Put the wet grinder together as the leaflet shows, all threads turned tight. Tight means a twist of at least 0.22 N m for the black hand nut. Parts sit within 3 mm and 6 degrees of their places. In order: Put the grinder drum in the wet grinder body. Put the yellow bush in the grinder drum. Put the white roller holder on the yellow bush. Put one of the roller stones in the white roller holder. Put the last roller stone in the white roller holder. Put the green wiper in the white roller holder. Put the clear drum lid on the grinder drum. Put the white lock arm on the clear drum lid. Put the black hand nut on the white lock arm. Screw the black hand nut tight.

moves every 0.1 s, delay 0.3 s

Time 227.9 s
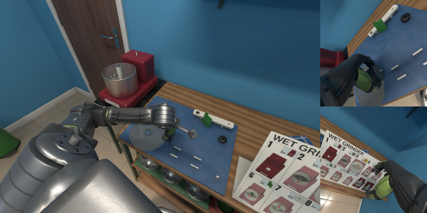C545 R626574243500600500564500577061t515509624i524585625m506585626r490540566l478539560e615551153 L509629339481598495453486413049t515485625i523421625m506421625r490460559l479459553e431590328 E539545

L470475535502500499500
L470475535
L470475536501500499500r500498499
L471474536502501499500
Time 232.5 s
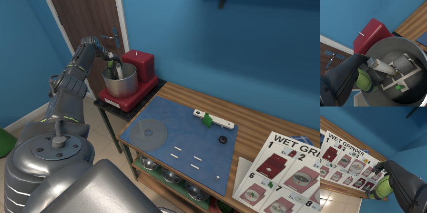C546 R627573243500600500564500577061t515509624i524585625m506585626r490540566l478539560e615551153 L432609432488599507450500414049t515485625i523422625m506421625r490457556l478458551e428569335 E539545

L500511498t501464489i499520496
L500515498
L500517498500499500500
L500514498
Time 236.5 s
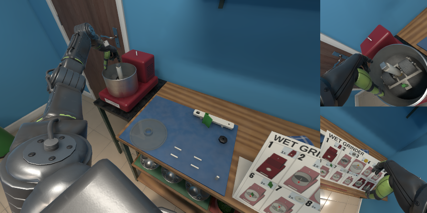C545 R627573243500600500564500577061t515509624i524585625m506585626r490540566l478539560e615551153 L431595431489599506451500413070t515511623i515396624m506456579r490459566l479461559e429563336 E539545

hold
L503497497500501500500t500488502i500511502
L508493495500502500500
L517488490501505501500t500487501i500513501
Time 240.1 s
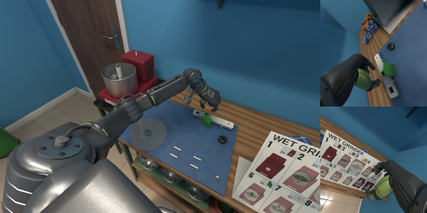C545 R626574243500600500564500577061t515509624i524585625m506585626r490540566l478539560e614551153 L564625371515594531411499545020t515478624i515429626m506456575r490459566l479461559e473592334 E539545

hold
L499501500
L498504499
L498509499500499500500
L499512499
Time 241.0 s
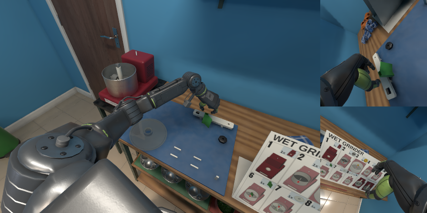C545 R626574243500600500564500577061t515509624i524585625m506585626r490540566l478539560e614551153 L564630371515594531410500544020t515478624i515429626m506456575r490459566l479461559e472595333 E539545

L499509499
L499505500i500507499
Lt500496500i501507499
Lt500496500
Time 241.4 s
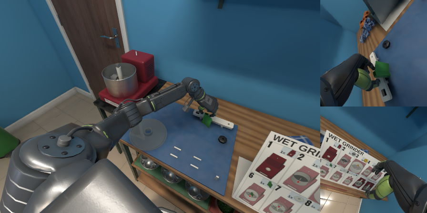C545 R626574243500600500564500577061t515509624i524585625m506585626r490540566l478539560e614551153 L564636370515594531410500543015t515475624i515433626m506456575r490459566l478461559e472596332 E539545

Li500504500
Lt500501500i500499500
Lt500493498i500506498m500500499r500500499
Lt501485495i502514495m500500497r500500497l500500498
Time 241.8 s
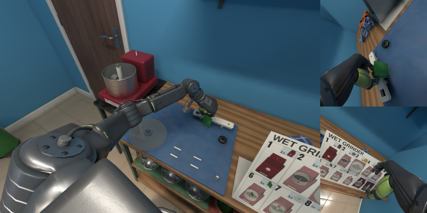C545 R626574243500600500564500577061t515509624i524585625m506585626r490540566l478539560e614551153 L564637370515594531410500543009t515471624i516438625m506456575r490459566l479461559e472596332 E539545

Lt502479493i503519493l501500497
Lm500500497r500500497
Li503519493m500500497r500500497l501499498
Lm500500497r500500497l500500498
L498499501m500500497r500500497l500500498
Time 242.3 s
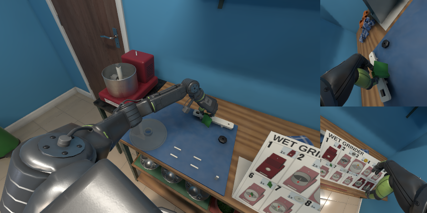C545 R626574243500600500564500577061t515509624i524585625m506585626r490540566l478539560e614551153 L564637370515594531410500543006t515469624i516440625m506456572r490460564l479461557e472596332 E539545

L497500501m500500497r500500497l500500498
hold
Lm500500497r500499497l500499498
hold
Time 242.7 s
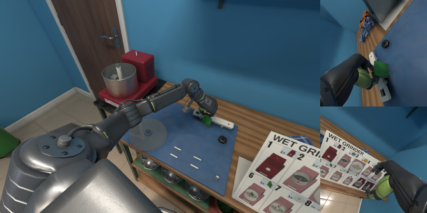C545 R626574243500600500564500577061t515509624i524585625m506585626r490540566l478539560e614551153 L564637371515594531410500543006t515469624i516440625m506456568r490460560l479460554e472596332 E539545

Lm500500497l500499498
L499497500m500500497r499499499
L499491500
L498481500
L498470500m500499499r500499499l500499499
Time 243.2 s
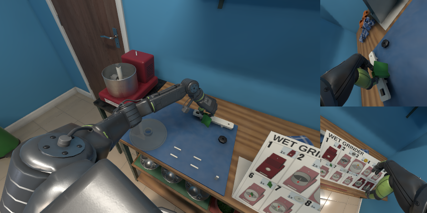C545 R626574243500600500564500577061t515509624i524585625m506585626r490540566l478539560e614551153 L563636371515594531410500543006t515469624i516440625m507456564r490459557l478459552e471596332 E539545

L499463500
L499460499
L499459500
L499458500
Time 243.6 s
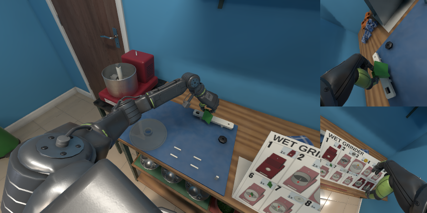C545 R626574243500600500564500577061t515509624i524585625m506585626r490540566l478539560e614551153 L563625371515594531410500543007t515469624i516440625m507455563r490458556l478458551e471592334 E539545

L499458500
L499459500
L499458500
L499458499
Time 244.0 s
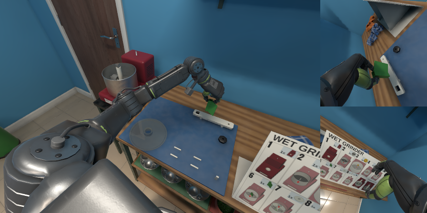C545 R626574243500600500564500577061t515509624i524585625m506585626r490540566l478539560e614551153 L563607371515594531410500543007t515469624i516440625m507455562r490457556l478458551e473585338 E539545

L499459500
L499459500
L498459500
L498461499
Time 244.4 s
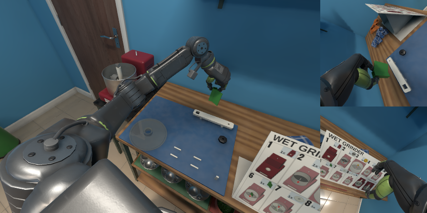C545 R626574243500600500564500577061t515509624i524585625m506585626r490540566l478539560e614551153 L563589371515594531410500543007t515469624i516440625m507455562r490457556l478458551e476577341 E539545

L499466499
L499476500
L498486500
L498494500
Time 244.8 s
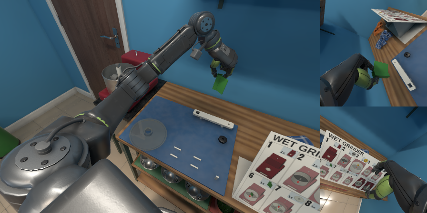C545 R626574243500600500564500577061t515509624i524585625m506585626r490540566l478539560e614551153 L563573371515594531410500543007t515469624i516440625m507455562r490457556l478458551e480567342 E539545

hold
hold
hold
B500505504
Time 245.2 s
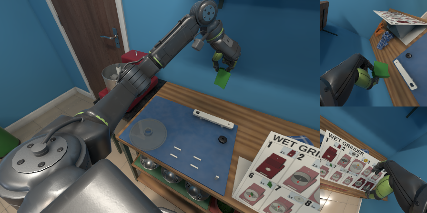C545 R626574243500600500564500577061t515509624i524585625m506585626r490540566l478539560e614551153 L563569371515594531410500543007t515469624i516440625m507455562r490457556l478458551e481565343 E539545

B500515511
L497499501500500500500 B500527520
L494500504 B500538527
B500548534
B499555539
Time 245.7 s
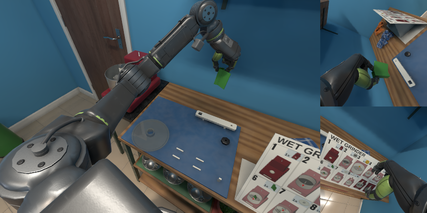C545 R625574244500600500564500577061t515509624i524585625m506585626r490540566l478539560e613551155 L563569371514594532410499543007t515469624i516440625m507455562r490457556l478458551e479565344 E539545

B499559543
B498561544
B498562544
B498560543
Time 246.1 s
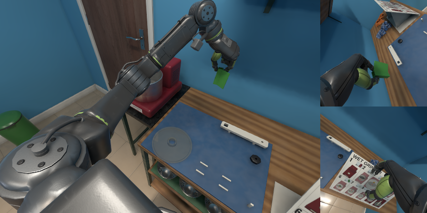C546 R626574244500600500564500577061t515509624i524585625m506585626r490540566l478539560e614551153 L563570371514594531410500543007t515469624i516440625m507455562r490457556l478458551e480565342 E539545

B499555541
B499549536
B500541529
B500531522
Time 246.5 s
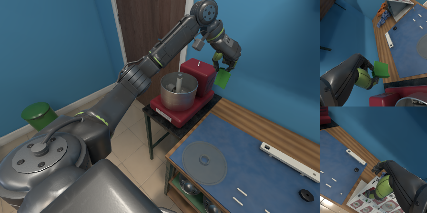C546 R626573243501600500564500577061t515509624i524585625m506585626r490540566l478539560e615551152 L564569370515594531410500543007t515469624i516440625m507455562r490457556l478458551e481565342 E539545

B500519515
B500508506
hold
hold
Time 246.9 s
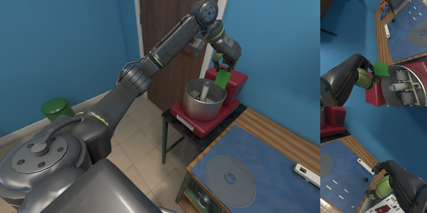C546 R627573243501600499564500577061t515509624i524585625m506585626r490540566l478539560e616550151 L564569370515594531410500543007t515469624i516440625m507455562r490457556l478458551e483565341 E539545

L499499500
hold
hold
hold
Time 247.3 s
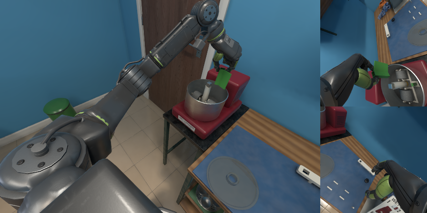C545 R626574243500600500564500577061t515509624i524585625m506585626r490540566l478539560e614551153 L563569371514594531410499543007t515469624i516440625m507455562r490457556l478458551e480565343 E539545

hold
hold
hold
E499500
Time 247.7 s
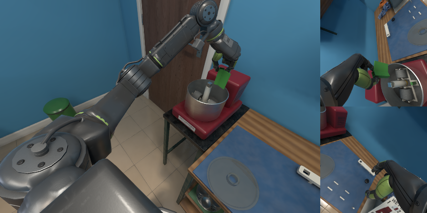C545 R626574243500600500564500577061t515509624i524585625m506585626r490540566l478539560e614551152 L563569371514594531410500543007t515469624i516440625m507455562r490457556l478458551e481565342 E539545

E485502
E457505
E422508
E393511
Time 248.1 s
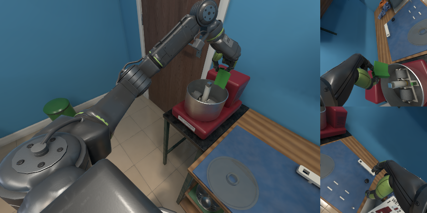C546 R626574245500600500563500578061t515509624i524585625m506585626r490540566l478539560e615551154 L561569372514594531409500542007t515469624i516440625m507455562r490457556l478458551e479565342 E538545

E376513
E376513
E392511
E422508
